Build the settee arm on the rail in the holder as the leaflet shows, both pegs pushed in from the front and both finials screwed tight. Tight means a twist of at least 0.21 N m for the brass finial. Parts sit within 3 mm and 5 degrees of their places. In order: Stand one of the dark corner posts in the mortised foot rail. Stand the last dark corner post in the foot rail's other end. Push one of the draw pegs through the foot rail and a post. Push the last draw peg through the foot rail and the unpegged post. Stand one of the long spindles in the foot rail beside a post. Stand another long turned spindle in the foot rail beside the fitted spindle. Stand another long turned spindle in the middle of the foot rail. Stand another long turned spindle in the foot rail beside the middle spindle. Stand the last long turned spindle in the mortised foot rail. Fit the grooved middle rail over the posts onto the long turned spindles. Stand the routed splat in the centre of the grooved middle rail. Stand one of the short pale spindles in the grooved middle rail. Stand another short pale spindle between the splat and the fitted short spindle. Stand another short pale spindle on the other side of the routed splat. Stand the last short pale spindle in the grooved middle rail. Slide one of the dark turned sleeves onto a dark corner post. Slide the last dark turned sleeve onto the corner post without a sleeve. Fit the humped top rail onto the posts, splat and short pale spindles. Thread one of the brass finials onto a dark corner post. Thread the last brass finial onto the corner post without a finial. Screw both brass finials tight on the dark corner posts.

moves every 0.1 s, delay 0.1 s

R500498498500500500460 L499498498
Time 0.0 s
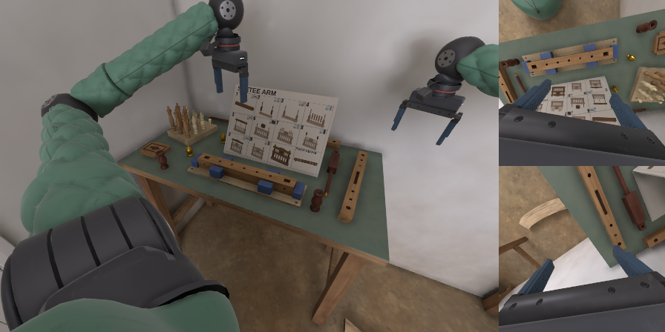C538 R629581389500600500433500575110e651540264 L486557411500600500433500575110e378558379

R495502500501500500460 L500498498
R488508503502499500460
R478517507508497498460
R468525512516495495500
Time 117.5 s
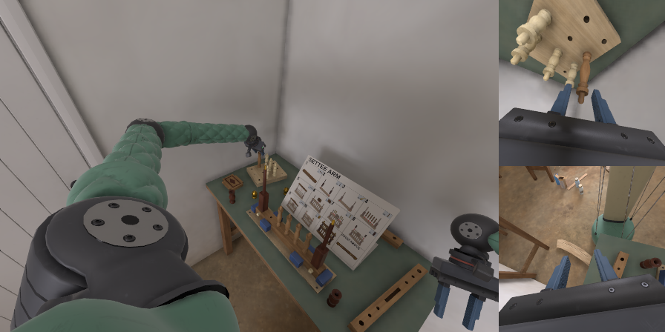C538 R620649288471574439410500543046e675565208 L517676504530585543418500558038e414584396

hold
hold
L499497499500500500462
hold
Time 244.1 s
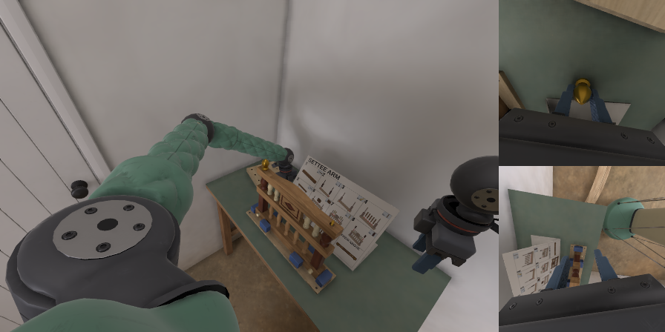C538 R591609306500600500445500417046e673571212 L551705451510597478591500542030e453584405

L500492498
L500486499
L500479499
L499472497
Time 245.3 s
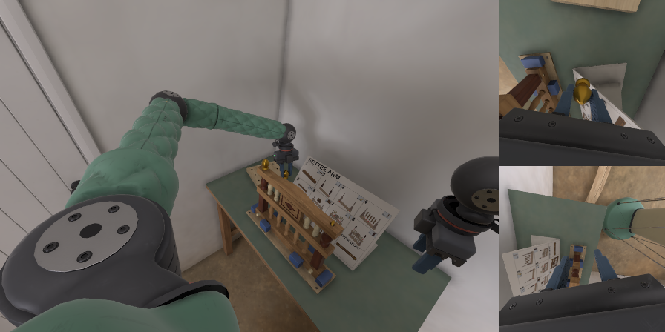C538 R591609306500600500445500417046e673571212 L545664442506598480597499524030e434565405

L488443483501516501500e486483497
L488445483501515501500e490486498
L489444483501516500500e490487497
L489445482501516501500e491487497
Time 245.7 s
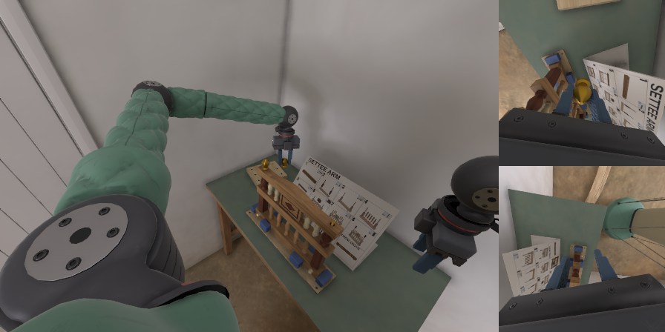C538 R591609306500600500445500417046e674570212 L540642436501598481600499502030e424557403

L492447476500517501500e494488498
L496453468500518501500e498489499
L503463458500519501500e507492502
L509474451500519501500e513495504
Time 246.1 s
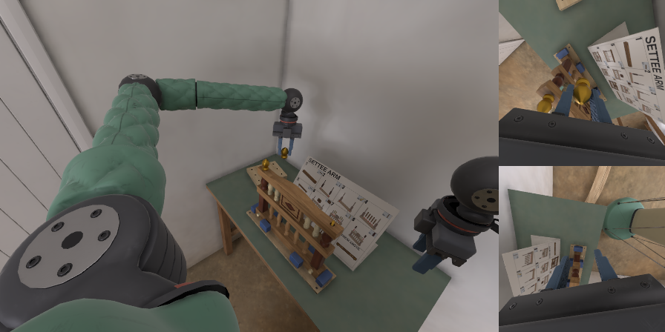C538 R591609306500600500445500417046e674570212 L537622425496598483597500477030e418551401

L515486447499518501500e519497506
L517495446499516501500e523497507
L519498444499516501500
L518498445499515501500
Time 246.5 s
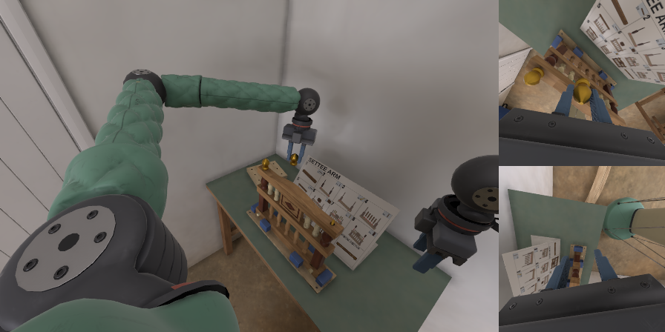C538 R591608306500600500445500417046e673570212 L544616401490598484587501451030e423548403

L518498444499515501500
L518498444498516501500e535498509
L518498444498516501500e541495508
L519498444498515501500
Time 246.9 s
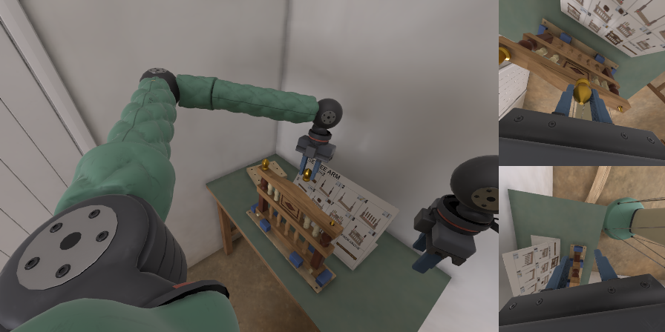C538 R591609306500600500445500417046e673571212 L552617378485598485574501433030e436548406

L518499445498514501500
L518497446498513501500
L517499447499510501500e545499505
L516499451499507500500e546498502
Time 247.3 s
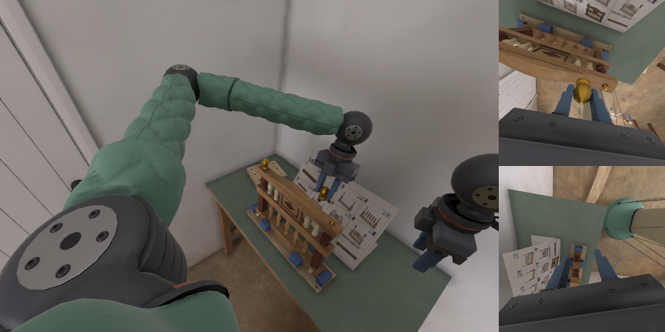C538 R591608306500600500445500417046e673570213 L558617359481597486561501421030e448547408

L512503464499504500500
L507510476
L503511489
L500508497
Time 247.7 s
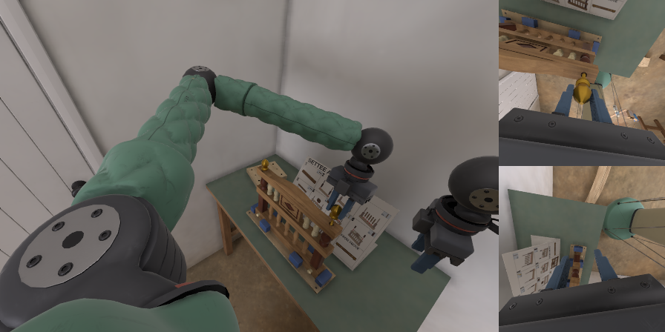C538 R590609306500600500445500417046e673571213 L562621346480597487557500418030e461548409

hold
hold
L501498498
hold
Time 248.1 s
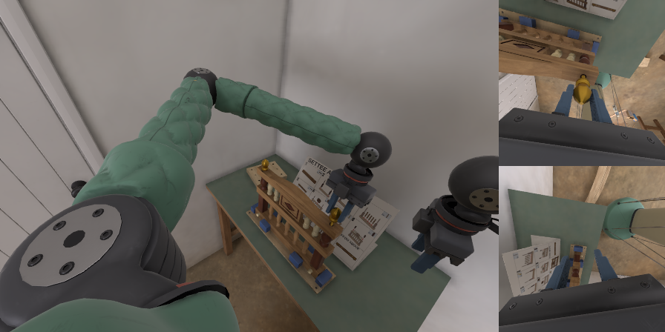C538 R590609306500600500445500417046e673571213 L562623346480597486557500418030e462549409

hold
hold
hold
L499499500
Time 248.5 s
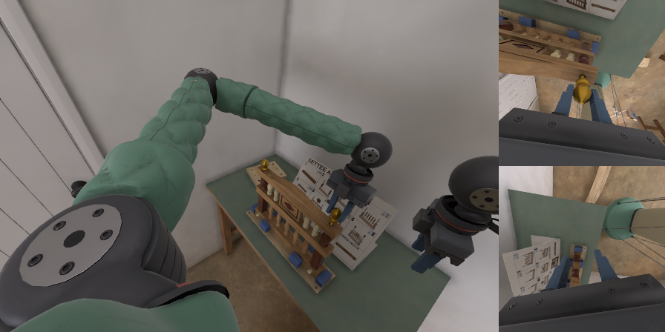C538 R590609306500600500445500417046e673571213 L562623346480597486557500418030e462549409

hold
hold
hold
L499501497501500499500
L497504496502500498500
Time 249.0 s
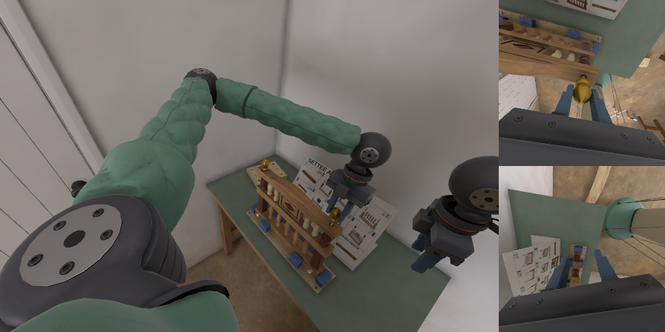C538 R591609306500600500445500417046e673571213 L562623346480597486557500418030e462549409

L497506497503500497500
L498507497504501496500
L499507498504501496500
L500507499503500497500
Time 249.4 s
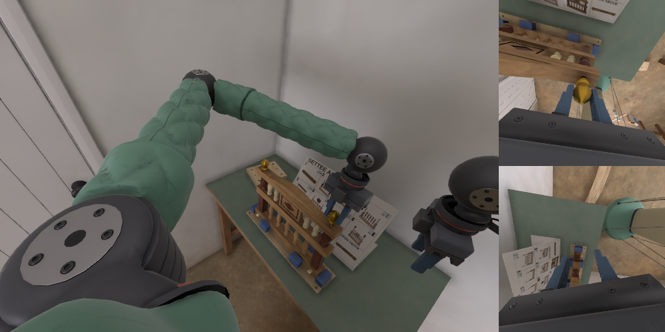C538 R590609306500600500445500417046e673571213 L561626345484598490557501418030e460550409

L500507499502500498500
L500506498501500499500
L500505498
hold
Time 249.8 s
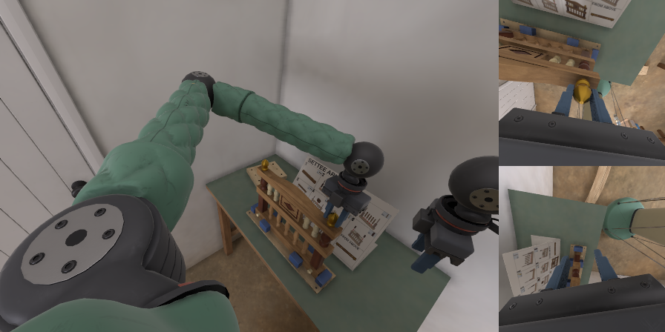C538 R591609306500600500445500417046e673571213 L562628346488599493557502418030e460552409

hold
L499505498500500500514
hold
hold
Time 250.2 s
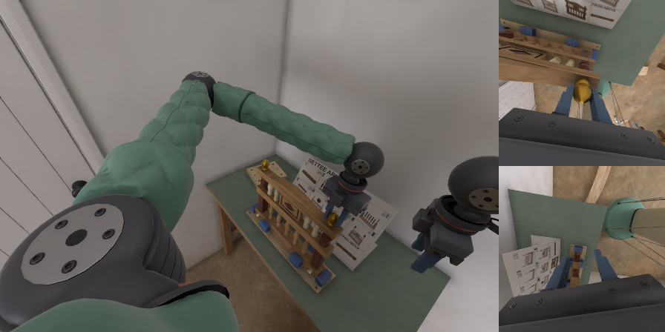C538 R591609307500600500445500417046e673571213 L562629346488599494557502418039e460552409

hold
hold
L501493498e505496500
R498498499500499500500 L502488500e504494500
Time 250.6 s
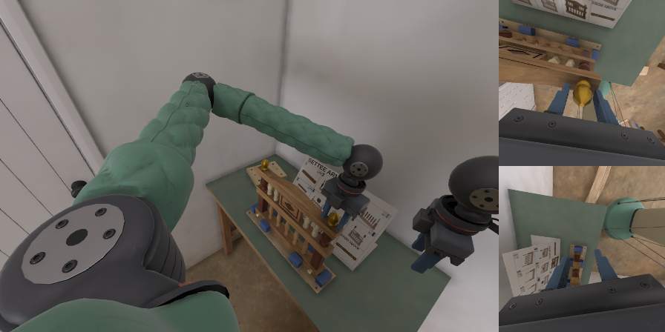C538 R590609306500600500445500417046e673571213 L562629346488599493557502418044e460551409

R494499506500497500500 L503480502e502493500
R488500515500493500500 L502475505500499500500e499491500
R482502524500482500500 L493473516501494500500e486490499
R477502531500471500500 L482475528502488500500e469491498
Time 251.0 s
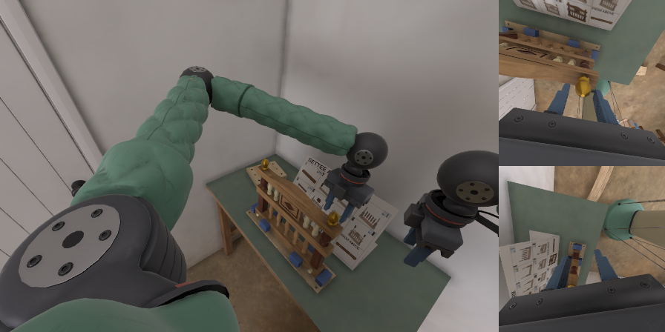C538 R587609311500600500452500413046e671571218 L562622348488599493558501418044e459549409

R474503533500465500500 L473479536503479500500e458497496
R475501533501464499500 L471480538504472500500e454498495
R476502531501464500500 L472482538505468500500e455498494
R476502530501464500500 L473483538505467499500e458499491
